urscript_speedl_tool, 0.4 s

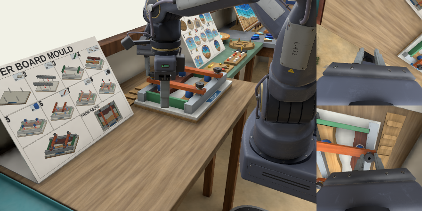R -20 406 1082, 0 100 0, -97 0 26, 29. L 17 323 676, 0 100 0, 2 0 100, 31. Base. Camera 515, 0 45 89, 100 0 0

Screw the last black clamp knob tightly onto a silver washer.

speedl(in_tool([0.000, 0.001, 0.000, -0.01, 0.00, 1.97]), a=5) # right
rq_move(255) # right
speedl(in_tool([0.000, 0.000, 0.000, 0.00, 0.00, 0.00]), a=5) # left
rq_move(184) # left
set_base([0.000, 0.000, 0.000])
